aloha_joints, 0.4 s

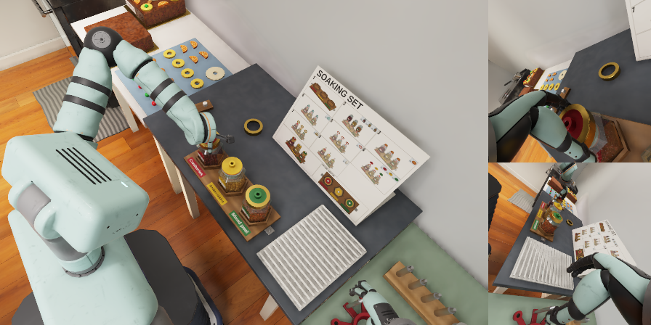R joints 86 109 -71 106 155 -74 -27, 442 -372 1052, 0 0 -100, 51 86 0, 67, tips 13 0 104, 20 79 106, 6 79 106. L joints 124 67 -114 127 110 -105 172, 459 241 966, 0 0 -100, -54 -84 0, 77, tips 13 6 105, 20 -84 105, 6 -84 106. Torso joints 206. Base. Camera 189 -282 1745, 33 42 -84, 81 -59 2
[2.163, 1.170, -1.996, 2.209, 1.924, -1.835, 3.001, 0.96, 0.013, 0.006, 0.105, 0.020, -0.084, 0.105, 0.006, -0.084, 0.106, 1.499, 1.900, -1.246, 1.850, 2.699, -1.288, -0.473, 0.83, 0.013, 0.000, 0.104, 0.020, 0.079, 0.106, 0.006, 0.079, 0.106, 0.206, 0.000, 0.000, 0.000]

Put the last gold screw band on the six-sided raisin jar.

[2.164, 1.167, -1.996, 2.207, 1.928, -1.837, 3.002, 0.83, 0.013, 0.000, 0.105, 0.020, -0.076, 0.105, 0.006, -0.079, 0.105, 1.499, 1.900, -1.246, 1.849, 2.700, -1.288, -0.474, 0.83, 0.013, 0.000, 0.104, 0.020, 0.079, 0.106, 0.006, 0.080, 0.105, 0.206, 0.000, 0.000, 0.000]
